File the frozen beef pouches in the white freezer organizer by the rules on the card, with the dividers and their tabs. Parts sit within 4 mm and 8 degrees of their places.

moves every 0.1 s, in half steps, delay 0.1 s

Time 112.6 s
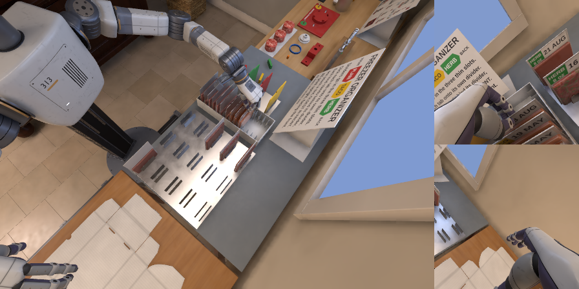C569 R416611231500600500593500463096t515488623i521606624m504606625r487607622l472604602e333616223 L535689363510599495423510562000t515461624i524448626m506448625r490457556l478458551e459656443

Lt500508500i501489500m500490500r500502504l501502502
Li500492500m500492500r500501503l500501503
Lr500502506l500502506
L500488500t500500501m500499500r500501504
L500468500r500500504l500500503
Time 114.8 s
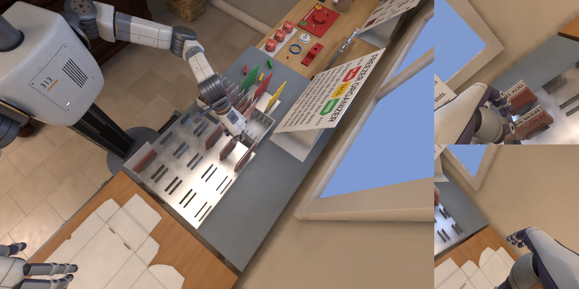C569 R416611231500600500593500463096t515488623i521606624m504606625r487607622l472604602e333616223 L514680325500600499423500563015t515468625i524438625m506438625r490460566l478461559e466653416

L504538503t500494500i500505500m500505500e497510506
L504546503
L504540500t500494500i500505500m500505500
L502524499t500494500i500505500m500505500
Lt500494500i500505500m500505500
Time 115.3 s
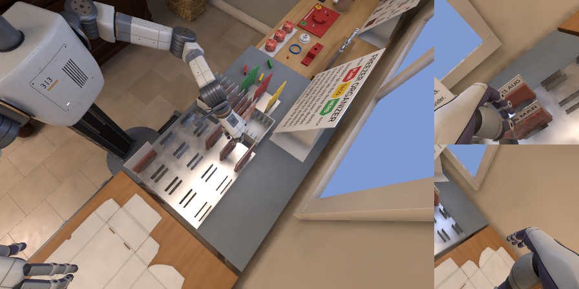C569 R416611231500600500593500463096t515488623i521606624m504606625r487607622l472604602e333616223 L514688326500600500423500563005t515463625i524443625m506443625r490460566l478461559e465655417

Li500506500m500505500
L500500500502500499500t501489496i499504498m500503498r500500499
L500502500t503472486i497512494m499511493r500500497l501500498
Lt506458474i495519489m498518488
Lt507457472i494522488m498520487r500500497l501500497
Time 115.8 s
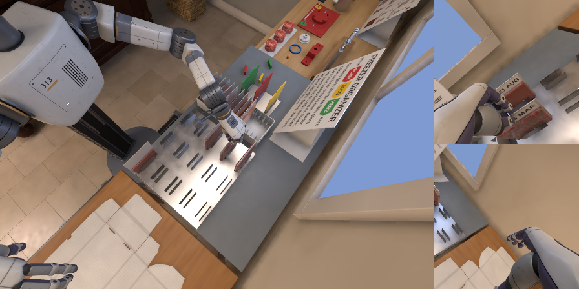C569 R416611231500600500593500463096t515488623i521606624m504606625r487607622l472604602e333616223 L514689326500600500423500563000t515458625i524446626m507446625r490460565l479461559e465656417

Lm497521487r500500497
Lm498521487r500500497l500500498
Li495522488r500500497l500500498
Lr500500497l500499498
L500498500
